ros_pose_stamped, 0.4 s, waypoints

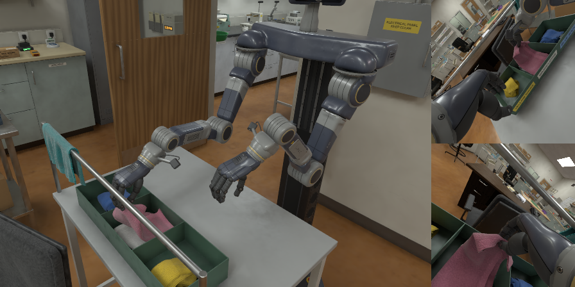R 719 -118 163, 27 0 -96, 96 0 27, 4, tips 11 40 124, 21 59 125, 4 59 126, -13 53 122, -27 54 109. L 517 116 244, 8 -4 -100, -90 42 -9, 43, tips 15 -18 124, 21 -76 125, 4 -76 125, -12 -76 122, -27 -78 109. Base. Camera 1069 623 794, -62 -63 -46, -73 68 4
right_pose: {position: {x: 0.7189, y: -0.1183, z: 0.1627}, orientation: {x: 0.699, y: 0.702, z: 0.096, w: 0.098}}
right_gripper: {position: 0.0040}
right_thumb: {thumb_x: 0.0113, thumb_y: 0.0396, thumb_z: 0.1240}
right_index: {index_x: 0.0206, index_y: 0.0588, index_z: 0.1250}
right_middle: {middle_x: 0.0036, middle_y: 0.0585, middle_z: 0.1263}
right_ring: {ring_x: -0.0130, ring_y: 0.0533, ring_z: 0.1218}
right_little: {little_x: -0.0274, little_y: 0.0537, little_z: 0.1093}
left_pose: {position: {x: 0.5175, y: 0.1156, z: 0.2436}, orientation: {x: -0.537, y: 0.842, z: -0.039, w: 0.025}}
left_gripper: {position: 0.0427}
left_thumb: {thumb_x: 0.0147, thumb_y: -0.0181, thumb_z: 0.1243}
left_index: {index_x: 0.0210, index_y: -0.0758, index_z: 0.1251}
left_middle: {middle_x: 0.0041, middle_y: -0.0758, middle_z: 0.1251}
left_ring: {ring_x: -0.0125, ring_y: -0.0763, ring_z: 0.1219}
left_little: {little_x: -0.0270, little_y: -0.0782, little_z: 0.1094}
base: {forward: 0.0000, left: 0.0000, turn_left: 0.000}

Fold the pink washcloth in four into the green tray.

right_pose: {position: {x: 0.7210, y: -0.1183, z: 0.1629}, orientation: {x: 0.702, y: 0.698, z: 0.098, w: 0.101}}
right_gripper: {position: 0.0000}
right_thumb: {thumb_x: 0.0177, thumb_y: 0.0604, thumb_z: 0.1158}
right_index: {index_x: 0.0208, index_y: 0.0488, index_z: 0.1213}
right_middle: {middle_x: 0.0039, middle_y: 0.0503, middle_z: 0.1228}
right_ring: {ring_x: -0.0127, ring_y: 0.0519, ring_z: 0.1213}
right_little: {little_x: -0.0275, little_y: 0.0537, little_z: 0.1093}
left_pose: {position: {x: 0.5174, y: 0.1155, z: 0.2436}, orientation: {x: -0.537, y: 0.842, z: -0.039, w: 0.025}}
left_gripper: {position: 0.0430}
left_thumb: {thumb_x: 0.0148, thumb_y: -0.0178, thumb_z: 0.1243}
left_index: {index_x: 0.0209, index_y: -0.0759, index_z: 0.1250}
left_little: {little_x: -0.0270, little_y: -0.0783, little_z: 0.1094}
base: {forward: -0.0001, left: 0.0000, turn_left: 0.000}
